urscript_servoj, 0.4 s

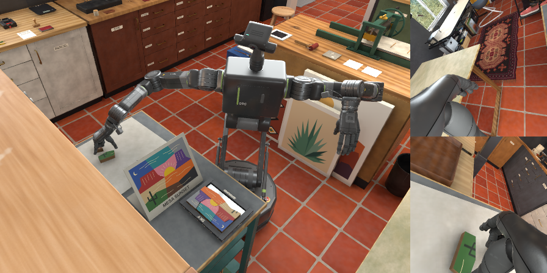R joints 137 117 -131 92 46 -61 48, 298 -714 791, 0 0 -100, 53 -85 0, 65, tips 15 -9 124, 15 98 126, 6 44 74, -10 40 66, -22 39 59. L joints 110 97 -69 135 91 -87 39, 328 363 1042, 0 0 -100, -100 0 0, 96, tips 15 12 123, 21 -106 124, 4 -106 125, -13 -107 122, -28 -104 102. Torso joints 225. Base. Camera 1310 -62 1913, -73 -10 -68, -15 99 1
servoj([2.3967, 2.0394, -2.2818, 1.6116, 0.8053, -1.0583, 0.8291]) # right
rq_move(84) # right
set_thumb([0.015, -0.009, 0.124]) # right
set_index([0.015, 0.098, 0.126]) # right
set_middle([0.006, 0.044, 0.074]) # right
set_ring([-0.010, 0.040, 0.066]) # right
set_little([-0.022, 0.039, 0.059]) # right
servoj([1.9256, 1.6959, -1.2099, 2.3613, 1.5816, -1.5179, 0.6739]) # left
rq_move(0) # left
set_thumb([0.015, 0.012, 0.123]) # left
set_index([0.021, -0.106, 0.124]) # left
set_middle([0.004, -0.106, 0.125]) # left
set_ring([-0.013, -0.107, 0.122]) # left
set_little([-0.028, -0.104, 0.102]) # left
set_torso([0.225])
set_base([0.000, 0.000, 0.0000])

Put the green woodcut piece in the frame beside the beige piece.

servoj([2.4094, 2.0365, -2.3447, 1.5852, 0.7886, -1.0074, 0.8542]) # right
rq_move(83) # right
set_index([0.015, 0.102, 0.125]) # right
set_little([-0.021, 0.039, 0.059]) # right
set_base([0.000, 0.000, -0.0001])
